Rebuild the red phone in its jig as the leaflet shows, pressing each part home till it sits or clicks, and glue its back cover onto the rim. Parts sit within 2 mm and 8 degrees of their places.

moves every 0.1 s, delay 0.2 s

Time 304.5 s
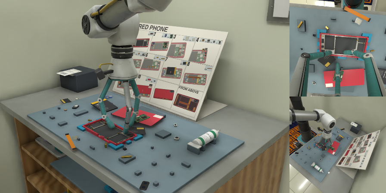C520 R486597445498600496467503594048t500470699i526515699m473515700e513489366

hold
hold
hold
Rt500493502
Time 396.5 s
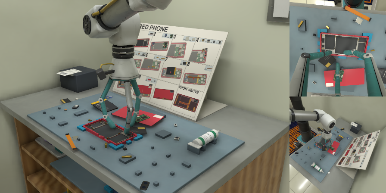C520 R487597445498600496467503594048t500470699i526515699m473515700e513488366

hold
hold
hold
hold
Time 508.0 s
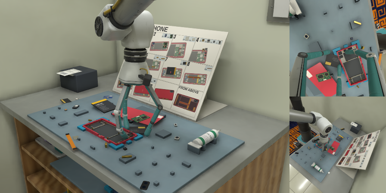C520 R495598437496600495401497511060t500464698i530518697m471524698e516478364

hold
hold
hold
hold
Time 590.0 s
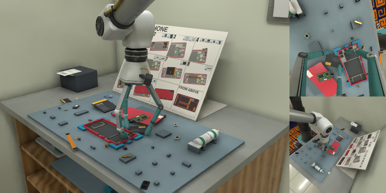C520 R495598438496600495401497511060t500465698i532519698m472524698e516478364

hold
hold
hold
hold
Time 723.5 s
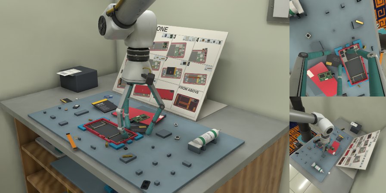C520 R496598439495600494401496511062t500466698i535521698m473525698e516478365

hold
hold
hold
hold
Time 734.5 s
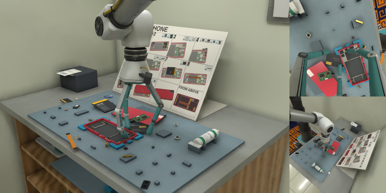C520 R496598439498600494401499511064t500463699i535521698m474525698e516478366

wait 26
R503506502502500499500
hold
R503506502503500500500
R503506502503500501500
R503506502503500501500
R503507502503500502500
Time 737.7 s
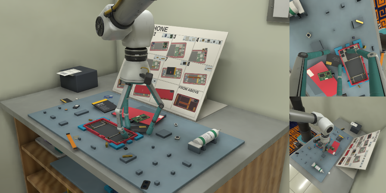C520 R496598439497600495401498511064t500463699i535521698m473525698e516478365

R502507502503500502500
R502507502503500502500
hold
hold
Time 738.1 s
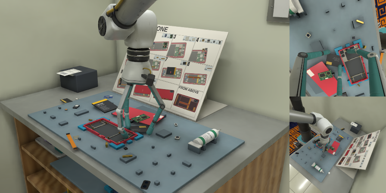C520 R496597439495600497401495511065t500463698i535521698m471526699e516478363

hold
hold
hold
hold
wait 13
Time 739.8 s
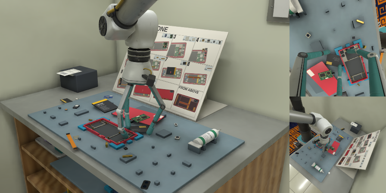C520 R496597439494600498401495511065t500464698i536521698m471526699e516478362

hold
hold
hold
hold
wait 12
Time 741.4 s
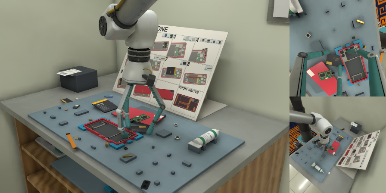C520 R496597439494600498401495511065t500464698i536521698m471526699e516478362

hold
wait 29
R499505501
R498502499
R497491499
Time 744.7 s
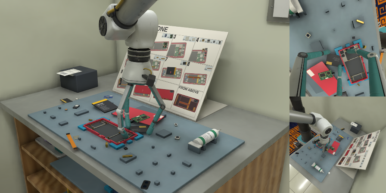C520 R496597439494600498401495511065t500464698i536521698m471526699e516478362

R498481499e503488495
R499480500
R499486500501500500500
Rt500499500i501501501m498499500
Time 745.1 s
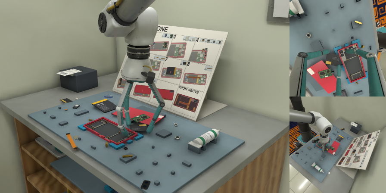C520 R496594439494600498401494511065t500461699i534519699m468523699e517477361

hold
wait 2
R496501499499499499500t500503500i496498500m503498500
R495502498499498499500t500513498i484491497m516491497
R494503497498497499500t500503500i495497499m504498500
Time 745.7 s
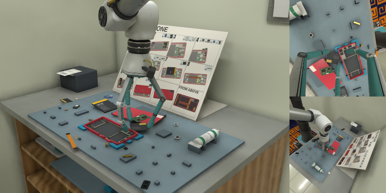C520 R496592439494600499401494511067t500460699i535520700m466520699e517475360

R494503497497497499500t500497501i503502501m497502501
R494503497497497498500
R494503498498497498500
hold
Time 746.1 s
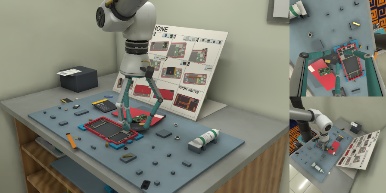C520 R495592438495600497400495508054t500465699i528516699m471516699e517475361

hold
hold
hold
R499500499499500500500
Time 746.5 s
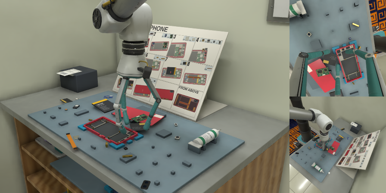C520 R494593437496600495400497506061t500463700i532519700m468518700e517475362

hold
hold
R498501500500500500500
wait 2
R498502499
R498505498
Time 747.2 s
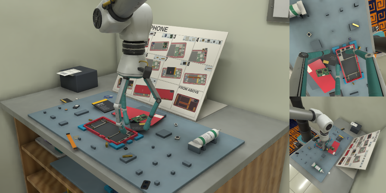C520 R494593437496600495400497506061t500463700i532519700m468518700e517475363

R498512498
R498518498
R498516499
R499509500
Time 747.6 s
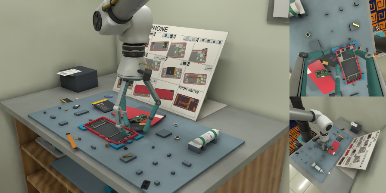C520 R494595437496600495400496506061t500463700i532519700m468518700e517476363

Ri500500501
Ri500500501
hold
hold
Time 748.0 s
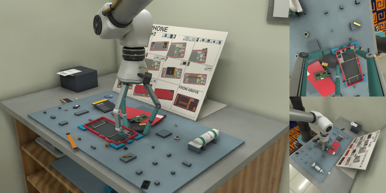C520 R494597437496600494400496506061t500463700i533519698m468518700e516478364

Ri499499502
hold
hold
Ri499499503
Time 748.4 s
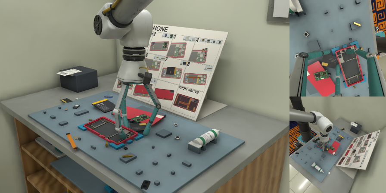C520 R494597437496600494400496506062t500463700i533519698m468518700e516478364

hold
hold
hold
hold
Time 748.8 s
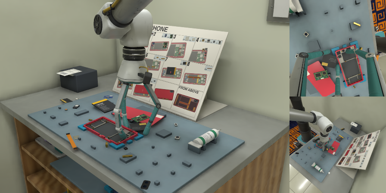C520 R494597437496600493400496506061t500463700i533519699m468518700e516478364

hold
R498505498
R498503498
R497503497i498500502
R497503497
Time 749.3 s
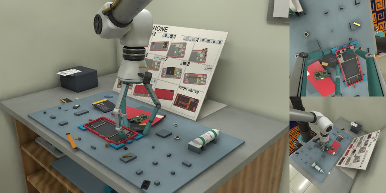C520 R493597437496600493400496506061t500463700i533518700m468518700e516477364

R497505497i499500501
R498506499
R499507499m500501500
Ri501501501
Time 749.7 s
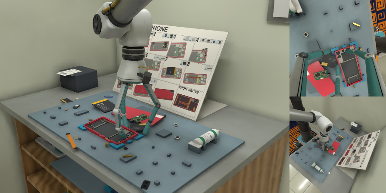C520 R493597437496600494400496506060t500463700i531518700m468518700e516477364

hold
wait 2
R498502499
R498499499
R497499499i501501501
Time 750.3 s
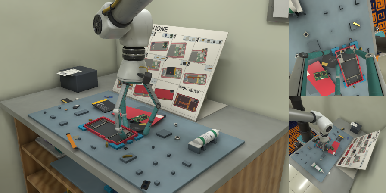C520 R493597437496600494400496506061t500463700i532518699m468519700e516478364

R495499498
R495500497
hold
Ri500500499
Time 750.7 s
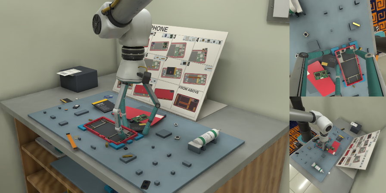C520 R493596437496600494400496506062t500463700i532519700m468518700e517477363

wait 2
R500501501
R502502502
R502505503
R501507502
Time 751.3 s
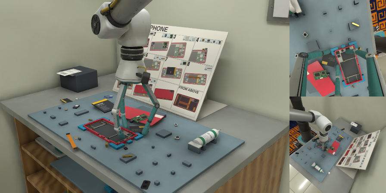C520 R493596436496600495400497506062t500463700i532519699m467518700e517478363

hold
hold
Ri499499501
hold
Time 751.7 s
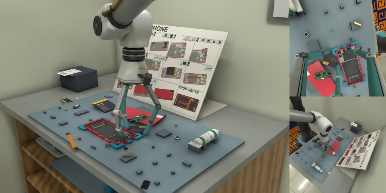C520 R494597437496600495400497506061t500463700i533519699m469518699e516478364

Rt500499500m498500501
hold
hold
R499505499m497501501
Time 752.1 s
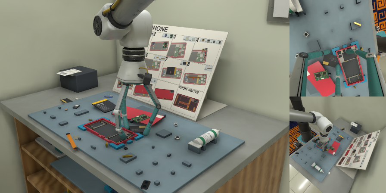C520 R494597437496600494400496506061t500463700i533519699m469518699e516478364

hold
Rm496501500
hold
R499505499500502499500i498499501
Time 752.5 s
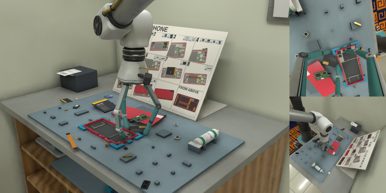C520 R494597437496600494400496506061t500463699i533519699m469518700e516478364

R499505499500503499500m496502501
R500505498500504500500
R500505498501504500500
Ri498499501m496501501
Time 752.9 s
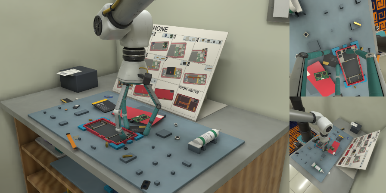C520 R494597437496600494400496507061t500463699i533519699m469518699e516478364

Rt500499500
R499505499500501499500m496500500
hold
hold
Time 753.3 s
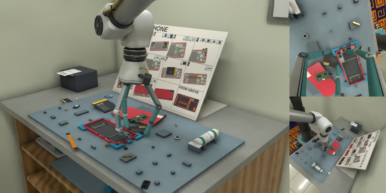C520 R494597437495600495401496510062t500463699i533518699m468520700e516478363

hold
Rm496499501
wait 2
R500505499501502499500
R500505499501503499500
R500505499501505499500
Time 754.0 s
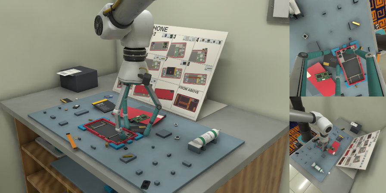C520 R494597437495600494401496510062t500463699i532518699m467519699e516478363

R500505499500505499500i498500501
hold
R500505499i498501500m497497500
Ri498502500
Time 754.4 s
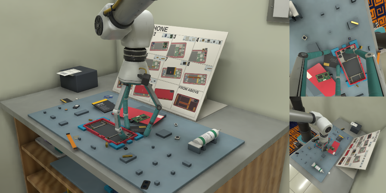C520 R494597437495600495401496515063t500462699i532517699m467521700e516478363

Rm497496501
Rm497495501
Rt500500501i498503501
Rm497494501
hold
R500505499
Rm498493501
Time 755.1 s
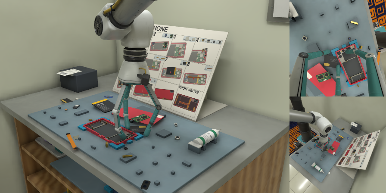C520 R494597437496600495401496515062t500463700i531518699m467521700e516478362

Ri500502501m498493500
Rt500500499
R501505499500501500500m498493500
R501506499500503500500m498492500
R501506498500504499500
R501506498500505499500i501503501m498492500
R502507498500504499500
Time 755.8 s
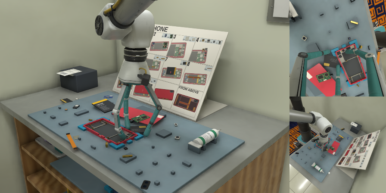C520 R494597437495600495401496516062t500463699i532518699m467520700e516478362

Rm499491500e499502505
Rt500500501
Rm498490500
Ri501504501m498489500
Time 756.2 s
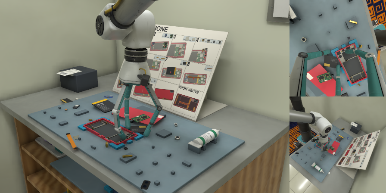C520 R494597437494600495402495519062t500463699i532518699m468521700e516479362

R501507498500502499500
Rm498488499
Rt500499500i501505501
Rm498487499
hold
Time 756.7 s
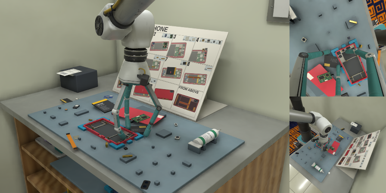C520 R494597437495600496402496520062t500463699i532518699m468521700e516478362

Rt500499501
Ri501504502m498487500
Rm498486500
Rt500498501
Rm498486499
hold
hold
Rm497485498
Rt500499500
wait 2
R502507497500503499500t500499500
R502507497500504499500
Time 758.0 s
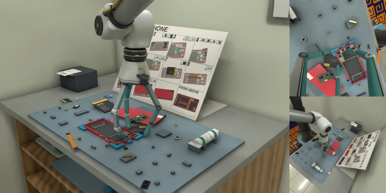C520 R494597437495600495402496519062t500463700i532518699m468519699e516478362

R502507497500505499500i502504501
R502508497500505499500
Rm496485499
Ri502506502
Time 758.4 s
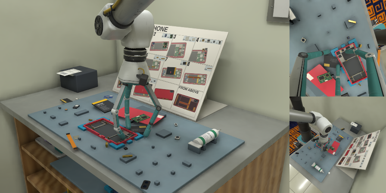C520 R494597437495600495402496521062t500462699i532518699m468519699e516478362

Rm496484500
Ri502507502
Rt500500501m495484500
Ri502507502
Ri501503501
Ri499496499
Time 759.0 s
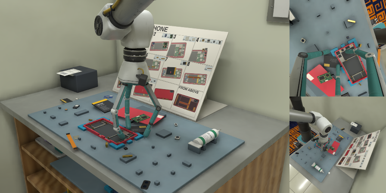C520 R494597437495600495403496522063t500462699i533520700m469519699e516478362

Rt500501500
Ri498495498m494484499
Ri499498499
R503507497
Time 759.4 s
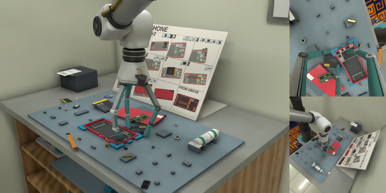C520 R494597437496600496403497523063t500462700i533520700m469519699e516478362

Rm494483500
Rt500502501m493483500
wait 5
Rm492482499
Rt500503500
hold
hold
Rm492482499
hold
hold
R502506498499500501500
R502506498499497501500m491481499
R501505499498495501500
R501504500498494501500
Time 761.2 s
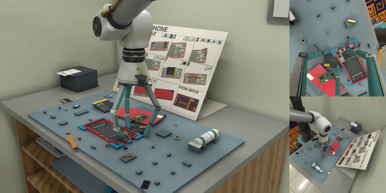C520 R494597437496600496403497522062t500462700i532518699m468519699e516478362

R500503501498494501500t500504500
R501503502499493501500m494485499
R500502502499493501500t500505500m495486499
R500502503499493501500m496488500
